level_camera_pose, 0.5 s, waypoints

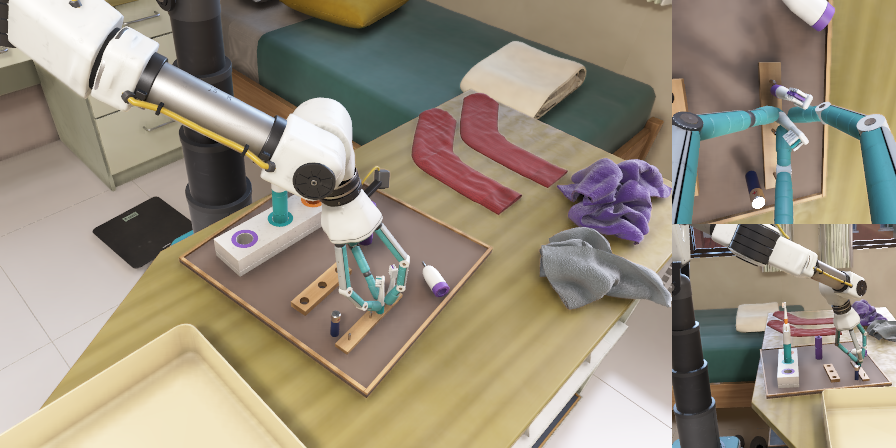R 93 643 544, 34 94 -9, 33 -20 -92, 9, tips 0 -12 199, 9 5 199, -9 5 199. Camera 690, 3 67 74, 100 -4 0
R523661386534594491533480408009t500500500i500500500m500500500

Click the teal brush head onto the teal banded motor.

R523654386533594492531481407000t500512496i485491494m515491494
